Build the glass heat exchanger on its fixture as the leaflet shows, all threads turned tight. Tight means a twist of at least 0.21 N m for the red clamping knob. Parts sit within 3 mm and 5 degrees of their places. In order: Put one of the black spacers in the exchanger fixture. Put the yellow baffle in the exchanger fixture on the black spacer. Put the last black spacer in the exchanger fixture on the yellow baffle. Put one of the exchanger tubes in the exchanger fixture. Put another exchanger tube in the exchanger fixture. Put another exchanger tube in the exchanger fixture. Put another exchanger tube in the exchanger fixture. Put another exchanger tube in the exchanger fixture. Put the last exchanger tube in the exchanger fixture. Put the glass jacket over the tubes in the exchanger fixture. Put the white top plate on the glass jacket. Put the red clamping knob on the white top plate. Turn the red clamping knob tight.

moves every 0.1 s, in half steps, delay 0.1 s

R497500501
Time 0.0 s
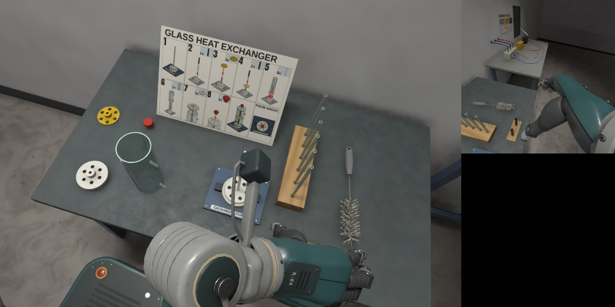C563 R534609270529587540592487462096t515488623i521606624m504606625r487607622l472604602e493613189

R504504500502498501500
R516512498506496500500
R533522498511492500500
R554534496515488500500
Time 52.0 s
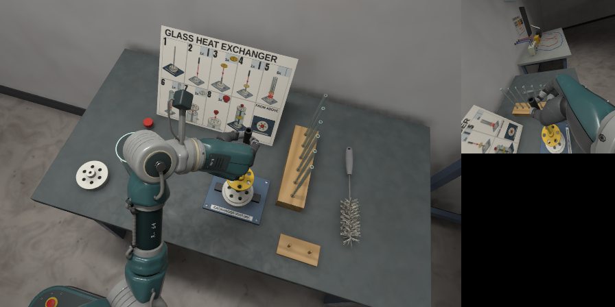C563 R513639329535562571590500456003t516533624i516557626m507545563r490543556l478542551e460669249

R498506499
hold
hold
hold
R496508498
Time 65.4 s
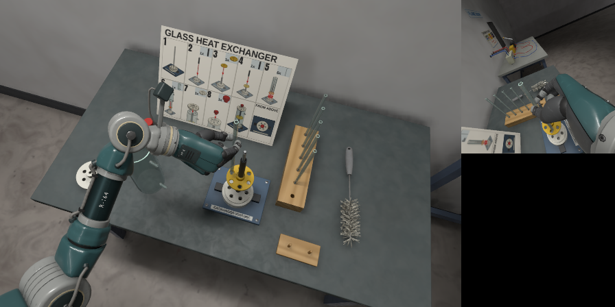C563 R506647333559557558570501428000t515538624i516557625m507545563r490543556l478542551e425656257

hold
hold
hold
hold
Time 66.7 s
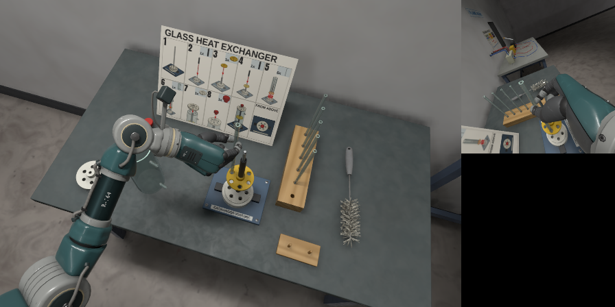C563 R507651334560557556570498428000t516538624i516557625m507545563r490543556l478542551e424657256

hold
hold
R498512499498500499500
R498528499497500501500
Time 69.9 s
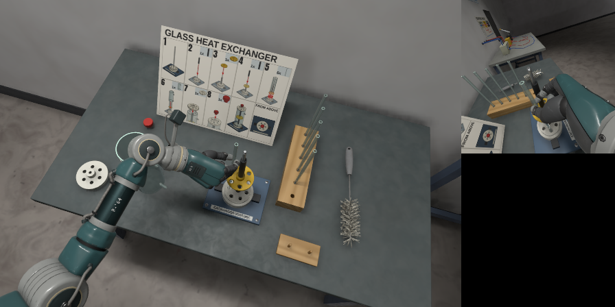C563 R507677334558563552570495428000t515538624i516557625m507545563r490543556l478542551e422663255

R492512484509500495500
R492510484509500495500t501508497i501492497
R494506489t500503499i500497499
Rt500499500i500501500
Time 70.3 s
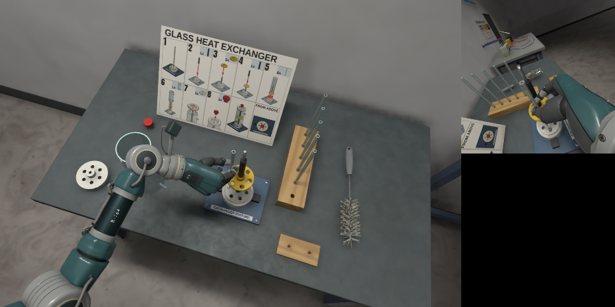C563 R506680332560558555569497428000t515537624i516558625m507545563r490543556l478542551e422669250

Rt500499500i500501500
Rt500498500i500502500
Rt500498500i500502500
Rt500495500i500505500m500500502r500499501l500499501
Rt500495500i499503500m500501504r500498504
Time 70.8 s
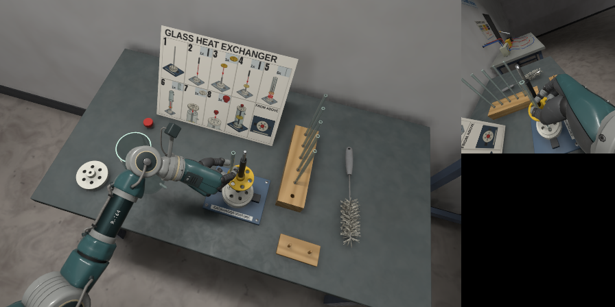C563 R506680332559558555570497428004t515534624i516561625m507545563r490543556l478542551e422669250

Ri499502500m500500505r500499504l501498505
Rm500498507r500499507l501499503
Rm500498506l501499506
Rr500499505l500499504
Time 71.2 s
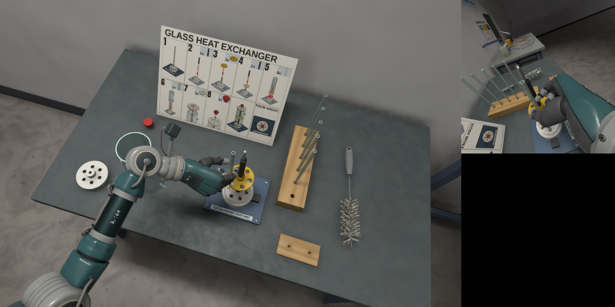C563 R506680332559558555570497428008t515530624i515563625m507543571r490541563l479540556e422669250

Rm499500502r500500502l500499504
Rm499500502r500500501
hold
R495498496
R489496491
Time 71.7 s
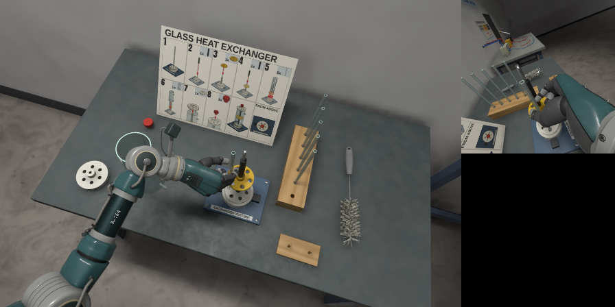C563 R506680332559558555570497428008t515530624i515563625m506543574r490540566l478539559e422669250

R481494484
R470490473
R460490464502498501500t500499500i500501500
R456490465502494501500e505530450
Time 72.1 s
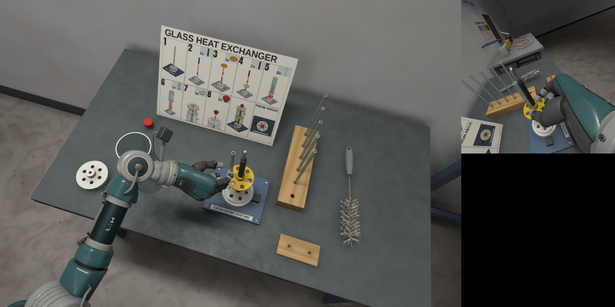C563 R499678326558558557570498429009t515530624i515564625m506543574r490540566l478539559e422674244

R453494468500488500500i500501500
R450498473500478500500
R450502480502472501500
R457500485502474501500
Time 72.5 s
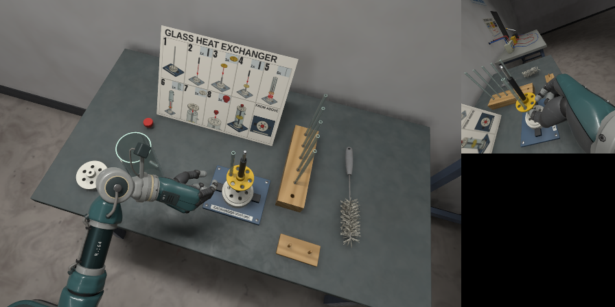C563 R489678321550558565580499440010t515529624i515564625m506543574r490540566l478539559e423681231

R464500488502480501500
R473500491502484501500
R481500492502490501500
R489498495500494500500
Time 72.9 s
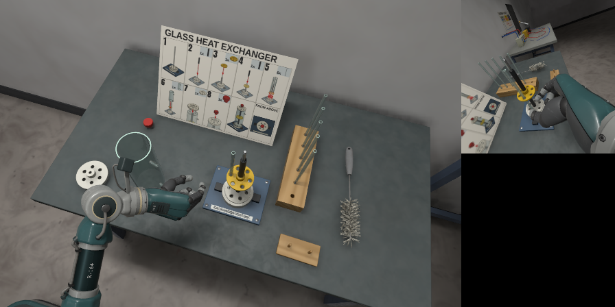C563 R483679319541557571586500450010t515529624i515564625m506543574r490540566l478539559e423683223

R494498498
hold
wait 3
R498500499
hold
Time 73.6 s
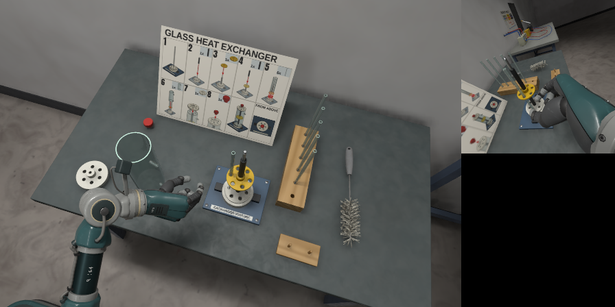C563 R483679319540558571587500451010t515529624i515564625m506543574r490540566l478539559e423684222

hold
R498498499
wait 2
B500499500
B500495500
B500489500
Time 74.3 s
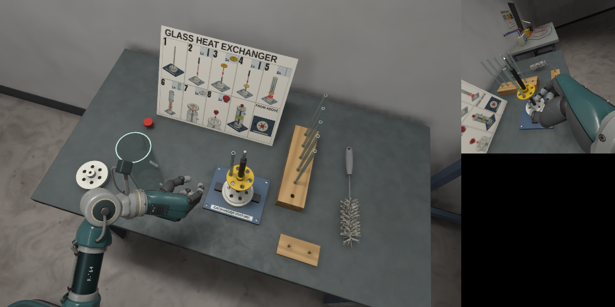C563 R484679319540558571587500451010t515529624i515564625m506543574r490540566l478539559e424684222

B500482500
B500477500
B500472500
B500467499
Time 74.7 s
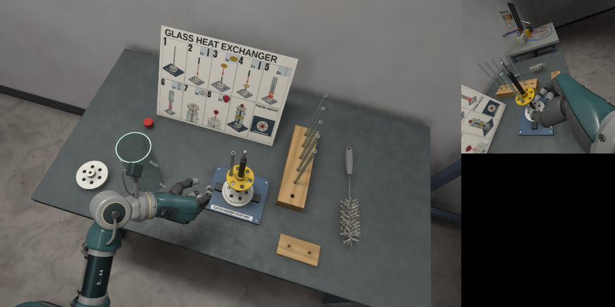C563 R491679317540558571587500451010t515529624i515564625m506543574r490540566l478539559e433684220

B500463499
B500459500
B501456500
B501453500
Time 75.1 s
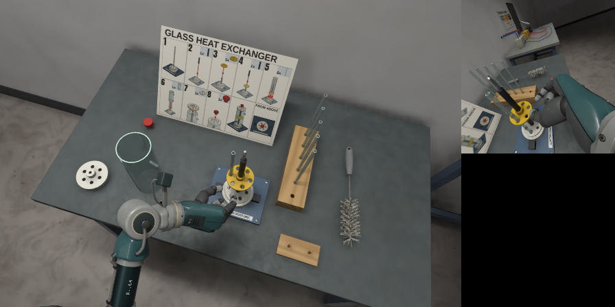C563 R508679312540558571587500451010t515529624i515564625m506543574r490540566l478539559e450684215

B500451499
B500450500
B500449500
B500448500
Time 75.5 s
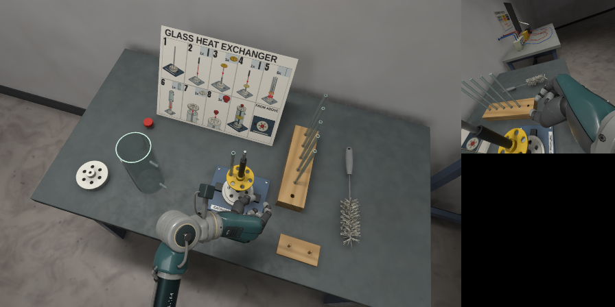C563 R529679306540558571587500451010t515529624i515564625m506543574r490540566l478539559e471684209

B500449499
B500450499
B500452500
B500454500
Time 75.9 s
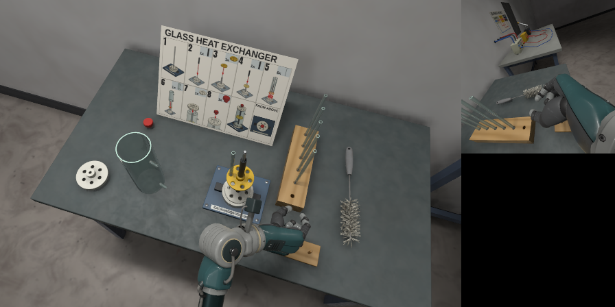C563 R550679300541558571587500450010t515529624i515564625m506543574r490540566l478539559e492684203

B500457500
B500461499
B500465500
B501469500
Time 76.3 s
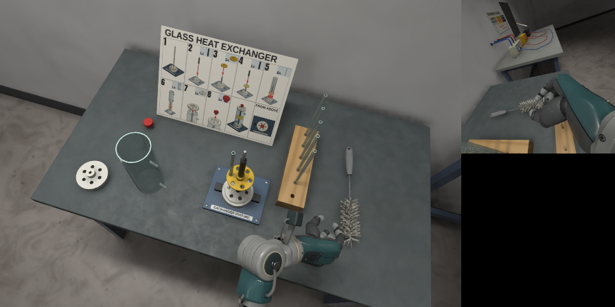C563 R568679294541558571587500450010t515529624i515564625m506543574r490540566l478539559e509684198

B501474500
B500480500
B500485500
B500491500
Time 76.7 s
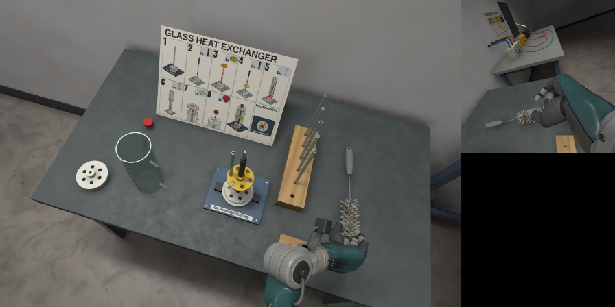C563 R578679292541558571587500450010t515529624i515564625m506543574r490540566l478539559e518684195

hold
hold
hold
hold
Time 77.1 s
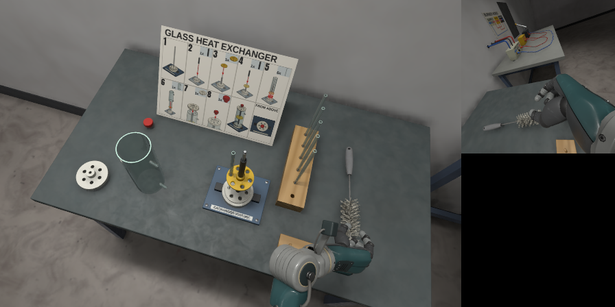C563 R579679292541558571587500450010t515529624i515564625m506543574r490540566l478539559e519684195

hold
hold
hold
hold
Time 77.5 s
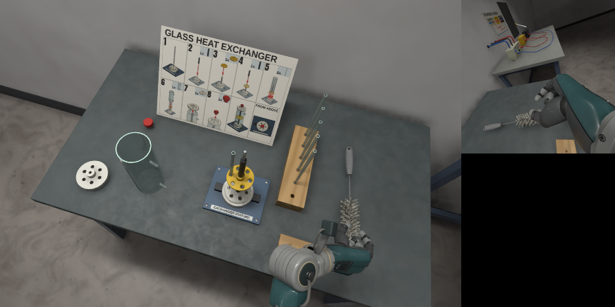C563 R579679291541558571587500450010t515529624i515564625m506543574r490540566l478539559e519684195

R494498504500496500500
R488498513500492500500
R481498520500486500500
R475496529501480498500
R470496537503474499500
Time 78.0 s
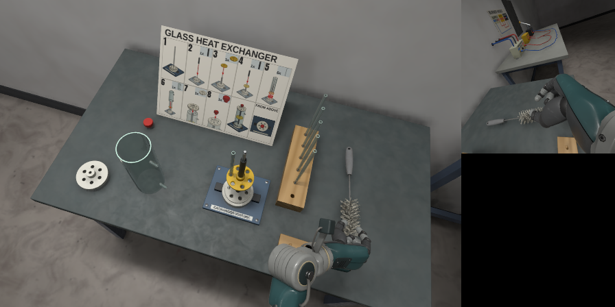C563 R577679295535558574590500457010t515529624i515564625m506543574r490540566l478539559e519683195

R465496544502470501500
R461496549500468500500
R461496549501468498500e511488505
R461498549503468499500
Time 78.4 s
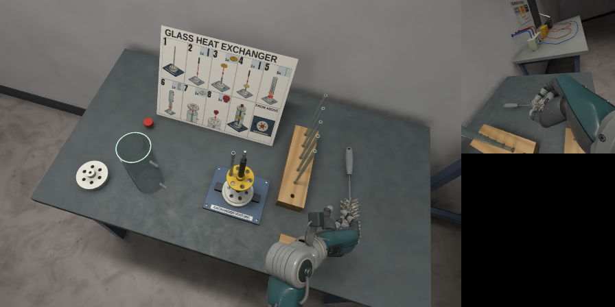C563 R568679306518557580598500479010t515529624i515564625m506543574r490540566l478539559e520682196

R464496546502468501500
R468496541502470501500
R473496534502476501500
R479498524500484500500
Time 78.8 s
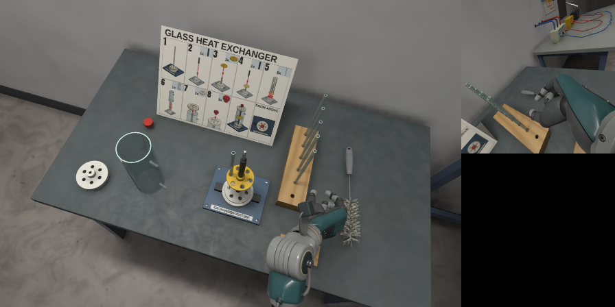C563 R561678316499556583600500501010t515529624i515564625m506543574r490540566l478539559e522680198

R486496514500490500500
R491498505500494500500
hold
hold
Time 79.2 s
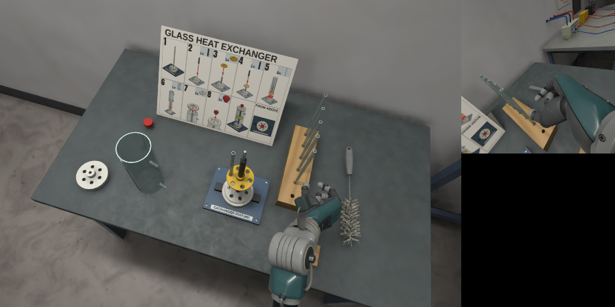C563 R558678319493556583600500508010t515529624i515564625m506543574r490540566l478539559e522679199

hold
hold
R496498498
hold
R496498500
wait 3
R496502509
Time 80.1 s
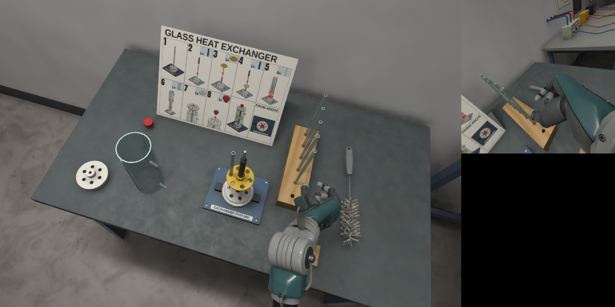C563 R558678319493556583600501508010t515529624i515564625m506543574r490540566l478539559e522679199

R497506523
R497510540
R497514549
R498512542
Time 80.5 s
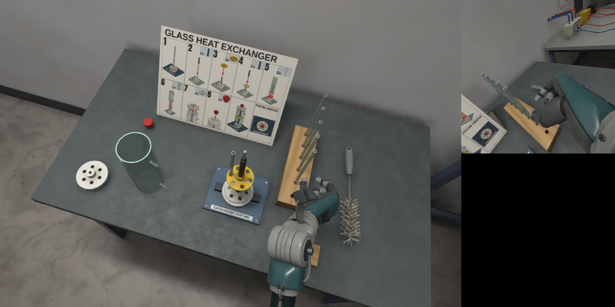C563 R558680325493556583600501508010t515529624i515564625m506543574r490540566l478539559e519679207

R498506527
R497502512
hold
hold
